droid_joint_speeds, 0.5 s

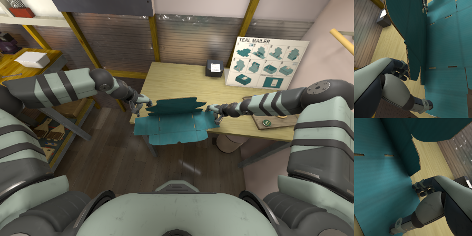R joints 107 32 22 95 -1 10 -58, 543 -207 872, 0 1 -100, 88 47 1, 81, tips 13 -8 104, 18 86 105, 3 86 105, -10 86 102. L joints 112 44 61 107 49 -1 -66, 492 166 997, -15 12 -98, -75 63 19, 64, tips 12 -2 104, 17 -78 105, 3 -78 105, -10 -78 102. Torso joints 806. Base. Head 0 58. Camera 120 1 1525, 53 0 -85, 0 -100 0

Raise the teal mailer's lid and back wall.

[0.01, -0.02, 0.00, -0.02, 0.03, -0.03, 0.02, 0.19, 0.000, 0.000, 0.000, 0.001, -0.004, -0.001, 0.000, 0.000, 0.000, 0.000, 0.000, 0.000, -0.07, -0.13, -0.02, -0.65, -0.23, -0.14, -0.09, 0.21, 0.000, 0.000, 0.000, 0.001, -0.001, 0.002, 0.000, 0.000, 0.000, 0.000, 0.000, 0.000, 0.000, 0.000, 0.000, 0.000, 0.00, 0.00]
